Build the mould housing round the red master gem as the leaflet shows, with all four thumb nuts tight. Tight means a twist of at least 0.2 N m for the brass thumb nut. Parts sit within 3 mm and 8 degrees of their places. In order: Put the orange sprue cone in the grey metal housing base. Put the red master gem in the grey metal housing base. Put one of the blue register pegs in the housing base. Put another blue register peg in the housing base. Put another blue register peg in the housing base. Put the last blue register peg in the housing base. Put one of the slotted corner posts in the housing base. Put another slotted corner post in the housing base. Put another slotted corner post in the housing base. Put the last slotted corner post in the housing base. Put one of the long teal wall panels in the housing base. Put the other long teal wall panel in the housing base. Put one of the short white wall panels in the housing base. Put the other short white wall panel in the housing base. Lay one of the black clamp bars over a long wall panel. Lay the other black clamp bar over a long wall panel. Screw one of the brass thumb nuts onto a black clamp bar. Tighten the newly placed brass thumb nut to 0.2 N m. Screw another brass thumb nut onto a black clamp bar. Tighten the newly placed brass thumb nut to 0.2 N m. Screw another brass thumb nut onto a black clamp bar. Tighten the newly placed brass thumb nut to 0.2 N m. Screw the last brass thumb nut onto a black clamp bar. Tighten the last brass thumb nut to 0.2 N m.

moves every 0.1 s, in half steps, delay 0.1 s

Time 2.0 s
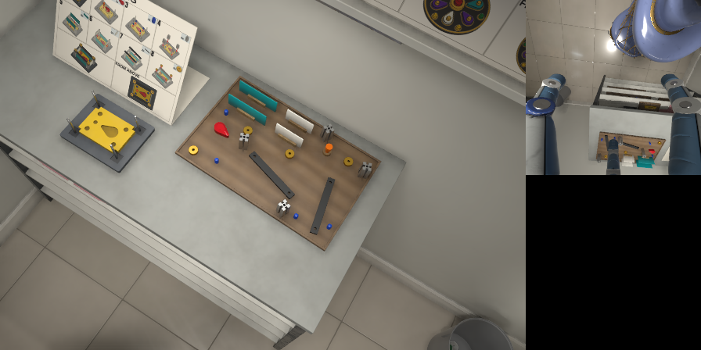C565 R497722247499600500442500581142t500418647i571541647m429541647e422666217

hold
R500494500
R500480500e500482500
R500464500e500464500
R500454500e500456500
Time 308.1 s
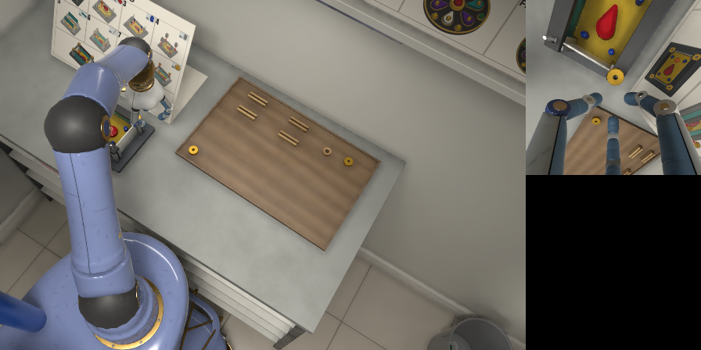C565 R452779417500600500545500589037t500473647i523513647m477513647e444673350

R569512468500422500500
R571512468500424500500
R567514469500434498500
R558516474500446498500
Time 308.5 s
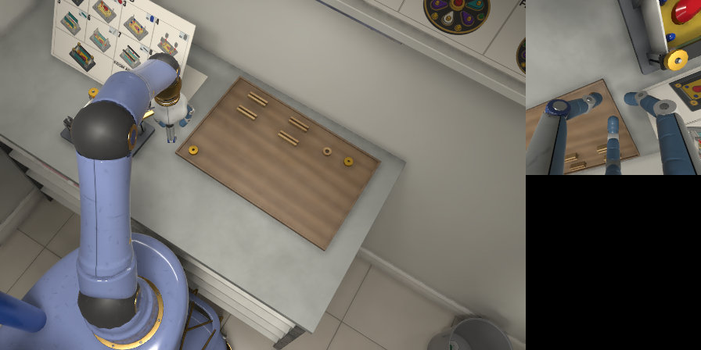C565 R465782411500600500494500600037t500473647i523513647m477513647e455670347

R544528478498458500500
R531540484498468500500
R517542492500482500500
R507534497
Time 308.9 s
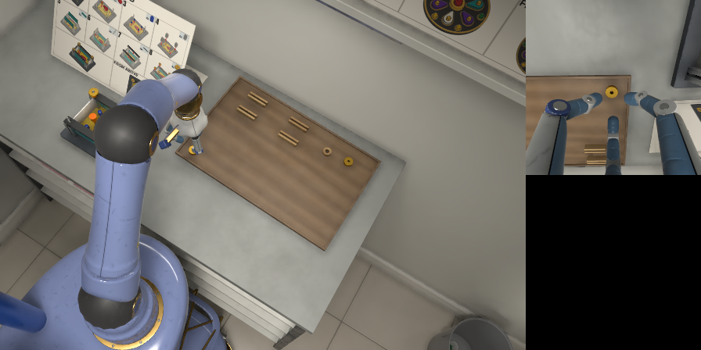C565 R477789405500600500454500589037t500473647i523513647m477513647e462672347

R500520498
R500506500
hold
hold
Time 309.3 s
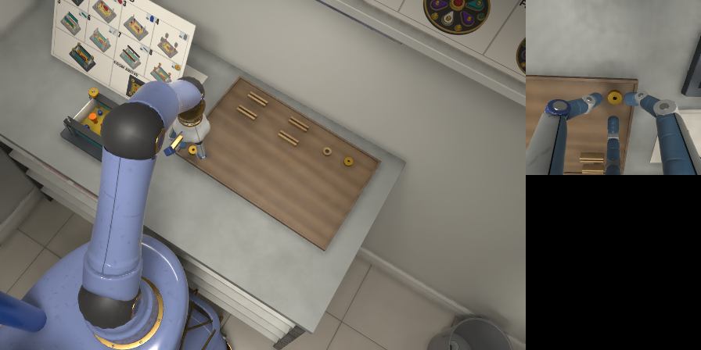C565 R478793405500600500452500588037t500473647i523513647m477513647e464674349

R498514502500498500500t500502500i498499500m501499500
R498530502500496500500t500504499i494497498m505497498
R498534502t500502500i498500500m501499500
R500528500t500504499i494497498m506497498
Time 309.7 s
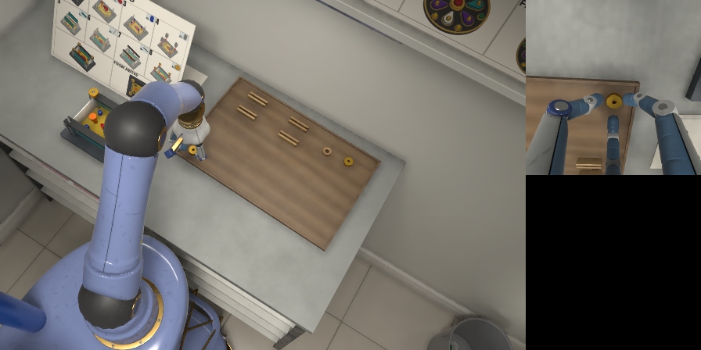C565 R478798405500600500451500587031t500476646i520511646m479512646e464675351

R500516500t500499501i502501501m499501501
Ri502501501
hold
hold
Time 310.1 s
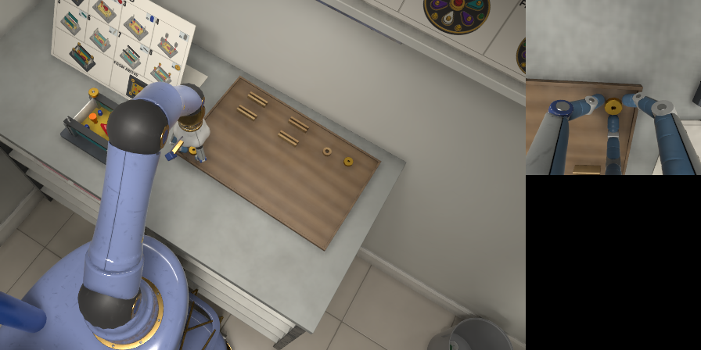C565 R478801405500600500451500587031t500476646i521512646m479512646e465677353

Rt500502500i498499500m502499500
Rt500505500i496498500m504498500
hold
Rt500501500i499500500m501500500
Rt500511495i485491493m515491493
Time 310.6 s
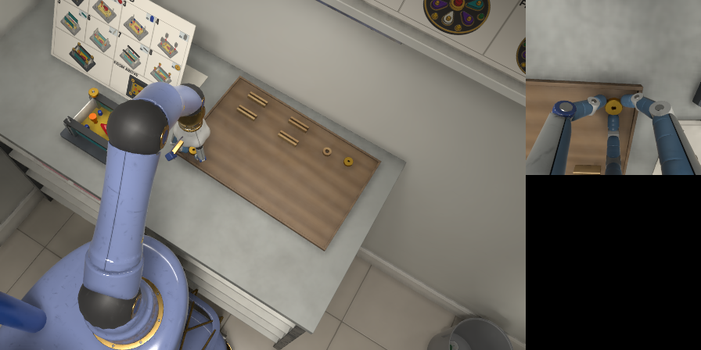C565 R478801405500600500451500587025t500480647i518511647m482510647e465677353

R500498500t500518491i477487486m523487486
R500482500t500518491i477487486m522487486
R500466500500498500500i479488487m521489487
R498456498500496500500t500516492i481488488
